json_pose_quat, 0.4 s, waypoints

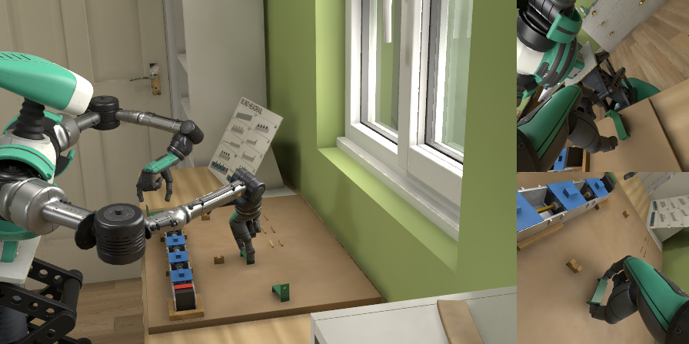R 604 -148 38, 17 -9 -98, -15 98 -12, 31, tips 15 15 124, 15 78 125, 6 45 62, -10 43 56, -22 42 50. L 394 217 80, -11 -18 -98, 97 19 -15, 41, tips 15 -8 125, 15 -85 125, 6 -43 74, -10 -40 66, -21 -40 59. Base. Camera 387 -1554 686, 17 94 -30, 98 -19 -4
{"right": {"position": [0.604, -0.148, 0.038], "rotation": [0.082, -0.081, 0.992, -0.051], "gripper": 0.031, "thumb": [0.015, 0.015, 0.124], "index": [0.015, 0.078, 0.125], "middle": [0.006, 0.045, 0.062], "ring": [-0.010, 0.043, 0.056], "little": [-0.022, 0.042, 0.050]}, "left": {"position": [0.394, 0.217, 0.080], "rotation": [0.014, 0.626, 0.772, -0.106], "gripper": 0.041, "thumb": [0.015, -0.008, 0.125], "index": [0.015, -0.085, 0.125], "middle": [0.006, -0.043, 0.074], "ring": [-0.010, -0.040, 0.066], "little": [-0.021, -0.040, 0.059]}, "base": [0.000, 0.000, 0.000]}

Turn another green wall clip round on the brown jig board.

{"right": {"position": [0.605, -0.148, 0.038], "rotation": [0.082, -0.079, 0.992, -0.052], "gripper": 0.016, "thumb": [0.017, 0.036, 0.121], "index": [0.017, 0.057, 0.121]}, "left": {"position": [0.395, 0.216, 0.080], "thumb": [0.015, -0.009, 0.125], "middle": [0.006, -0.043, 0.075], "little": [-0.022, -0.040, 0.059]}}
